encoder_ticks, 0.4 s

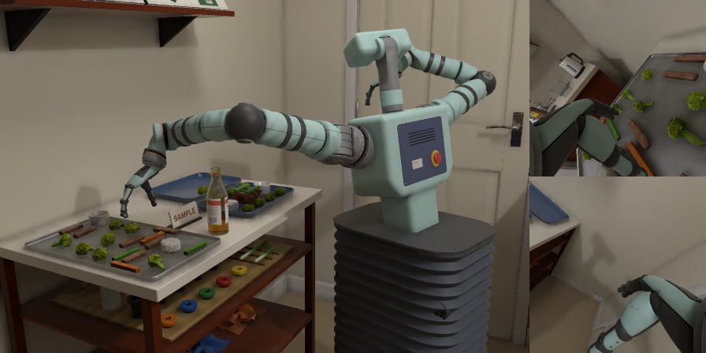R joints 97 124 -49 132 -99 93 -168, 354 -340 277, 0 0 -100, 100 0 0, 81, tips 13 -10 103, 18 89 104, 3 90 105. L joints 84 112 -88 92 103 -100 133, 380 669 93, 0 -1 -100, 18 -98 1, 81, tips 13 10 103, 20 -88 105, 5 -90 105. Torso joints 198. Base. Camera -819 1306 508, 72 -65 -25, -67 -74 -2
3156,3457,1492,3546,925,3110,134,81,13,-10,103,18,89,104,3,90,105,3001,3322,1048,3089,3216,914,3564,81,13,10,103,20,-88,105,5,-90,105,198,0,0,2048

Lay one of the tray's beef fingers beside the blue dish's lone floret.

3155,3457,1492,3545,924,3110,134,81,13,-10,103,18,89,104,3,90,105,2963,3334,1022,3048,3185,1003,3510,81,13,11,103,20,-89,105,5,-90,106,198,0,0,2048
